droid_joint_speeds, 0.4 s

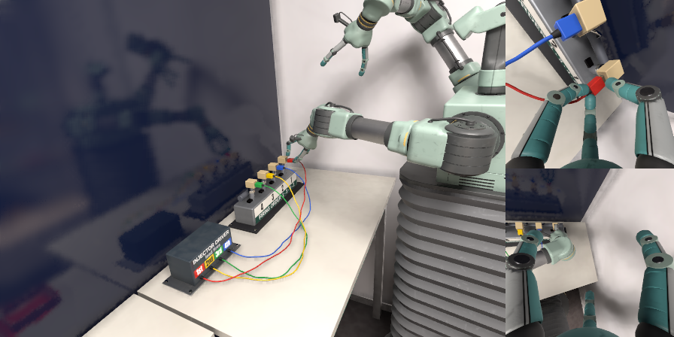R joints 145 18 -95 97 -135 137 -46, 471 -116 564, 65 -35 -68, -45 -89 3, 142, tips 0 -82 147, 71 41 147, -71 41 147. L joints 94 -9 -103 57 -139 84 60, 683 -88 167, 58 6 -81, 80 17 58, 21, tips 0 35 147, 9 -4 147, -10 -4 148. Torso joints 408. Base. Camera -29 975 630, 63 -69 -36, -76 -64 -11

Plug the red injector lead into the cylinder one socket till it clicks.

[0.00, 0.00, 0.00, 0.00, 0.00, 0.00, 0.00, 0.00, 0.000, 0.000, 0.000, 0.000, 0.000, 0.000, 0.000, 0.000, 0.000, -0.01, -0.02, 0.02, -0.12, 0.04, -0.03, -0.10, 0.95, 0.000, 0.000, 0.000, 0.000, 0.000, 0.000, 0.003, -0.009, 0.001, 0.000, 0.000, 0.000, 0.000]
